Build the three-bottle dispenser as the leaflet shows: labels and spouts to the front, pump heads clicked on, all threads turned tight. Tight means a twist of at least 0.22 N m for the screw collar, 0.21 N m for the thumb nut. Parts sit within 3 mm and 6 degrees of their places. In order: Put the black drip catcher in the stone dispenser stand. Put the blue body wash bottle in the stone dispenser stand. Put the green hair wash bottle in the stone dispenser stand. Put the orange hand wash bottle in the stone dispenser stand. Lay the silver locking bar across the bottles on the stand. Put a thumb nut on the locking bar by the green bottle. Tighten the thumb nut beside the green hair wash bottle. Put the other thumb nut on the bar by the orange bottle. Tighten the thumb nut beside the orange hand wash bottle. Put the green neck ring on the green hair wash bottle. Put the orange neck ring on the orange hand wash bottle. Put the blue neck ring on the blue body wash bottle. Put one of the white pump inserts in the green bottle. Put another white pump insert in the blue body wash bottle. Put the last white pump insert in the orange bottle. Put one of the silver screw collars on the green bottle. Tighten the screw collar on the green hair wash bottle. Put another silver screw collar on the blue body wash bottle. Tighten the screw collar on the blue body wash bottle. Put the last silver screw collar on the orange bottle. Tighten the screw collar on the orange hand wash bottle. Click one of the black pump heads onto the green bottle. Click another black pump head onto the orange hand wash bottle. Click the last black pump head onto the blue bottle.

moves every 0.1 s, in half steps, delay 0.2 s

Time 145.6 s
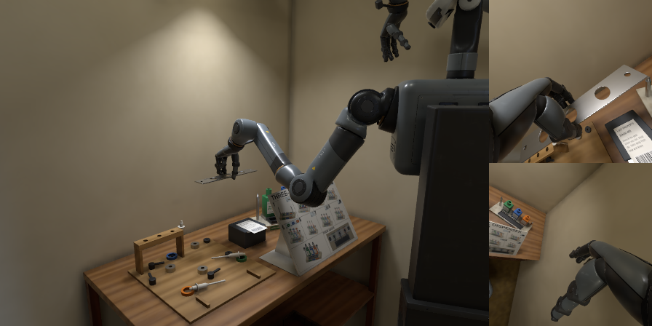C513 R640471563535592482490522597096t517487622i529606623m506607625r482607621e701448508 L490586581498600501571502429043t517482623i526423625m506423624r486457556e553577497

L534518516e496498486
L520512509e497498492
L508504502
hold
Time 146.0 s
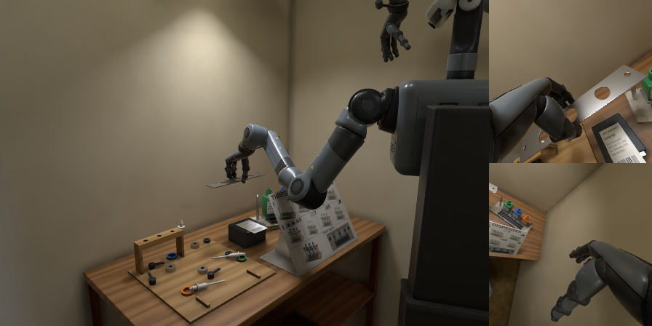C513 R640471563535592482490522597096t517487622i529606623m506607625r482607621e701448508 L499591587498600502570503429043t517482623i526423625m506423624r486457556e552577493

L502496499
hold
hold
hold
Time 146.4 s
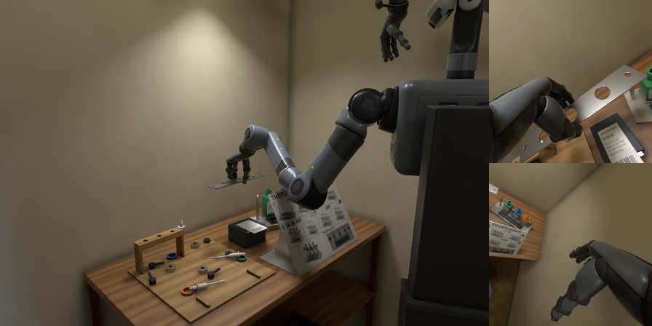C513 R640471563535592482490522597096t517487622i529606623m506607625r482607621e701448508 L499592587498600502570503429043t517482623i526423625m506423624r486457556e552577492

hold
L507496510500502500500
L522494531500506500500e489492516
L542492558500512500500e480486527
L562488581500516500500e474480541
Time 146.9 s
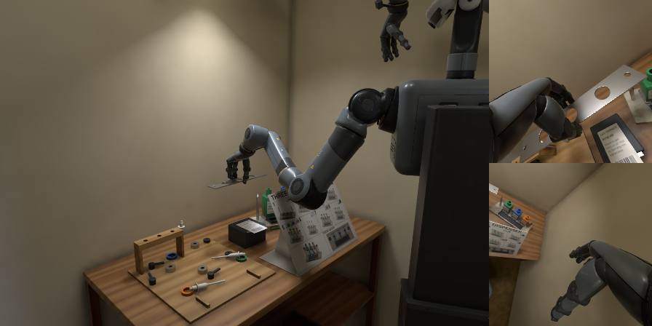C513 R640471563535592482490522597096t517487622i529606623m506607625r482607621e701448508 L500592588499600502570503429043t517482623i526423625m506423624r486457556e552577493

L579488597500520500500e471476552
L597488606501524502500e471468559
L610492608503526501500e472462563
L617496600502526499500e473458565
